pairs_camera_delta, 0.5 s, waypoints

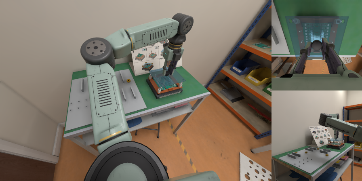R 190 -113 605, 0 67 74, 95 -23 21, 30. Base. Camera 504, 0 -67 -74

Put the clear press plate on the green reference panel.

position x=-1 y=+3 z=+4 rotation rx=+0.1 ry=+0.1 rz=+0.0 grip=-30 | base forward=+0 left=+0 turn_left=+0.0
